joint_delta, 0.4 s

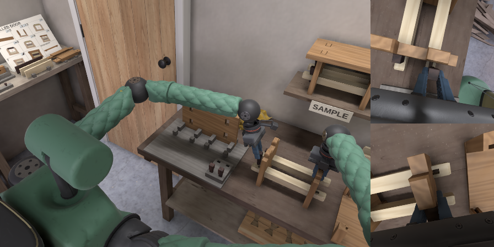R joints -46 115 42 99 106 -81 25, 743 -552 122, 0 0 -100, 0 -100 0, 20. L joints 96 5 -87 90 98 -73 -6, 700 -316 147, -1 -36 -93, -100 0 1, 19. Torso joints 500. Base. Camera -152 -512 989, 64 42 -64, 55 -84 0

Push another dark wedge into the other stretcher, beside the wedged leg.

R498499500500502503498480 L496493496493494508498481 B500500500
